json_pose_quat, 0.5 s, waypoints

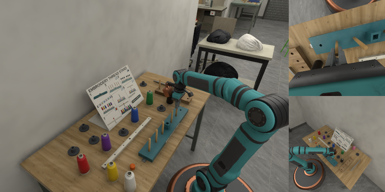R 378 -265 113, 0 0 -100, 10 99 0, 11. Base. Camera 127 733 883, 37 -74 -57, -89 -45 1
{"arm": {"position": [0.378, -0.265, 0.113], "rotation": [0.000, -0.051, -0.999, 0.001], "gripper": 0.011}, "base": [0.000, 0.000, 0.000]}

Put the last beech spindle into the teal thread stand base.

{"arm": {"position": [0.378, -0.266, 0.110], "rotation": [0.001, -0.051, -0.999, 0.000], "gripper": 0.026}}
